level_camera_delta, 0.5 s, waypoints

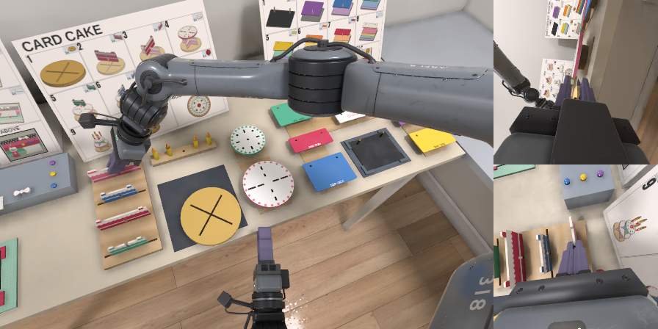R -292 607 336, -53 82 -21, -36 0 93, 3. L 70 628 182, -2 0 100, 0 100 0, 20. Base. Camera 646, 4 86 50, 100 -5 0

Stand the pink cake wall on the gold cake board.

R528450488500489500497 B500500500
